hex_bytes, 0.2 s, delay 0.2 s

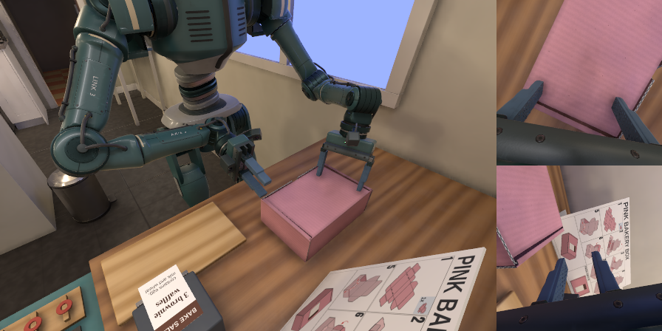R 23 356 392, 58 26 -77, 18 -97 -19, 36. L 235 416 481, -14 96 -23, -79 3 61, 100. Base. Camera 514, -2 60 80, 100 3 0

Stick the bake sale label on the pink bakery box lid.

5AC7B57B28248087F7AC3800800800800800800183800800800
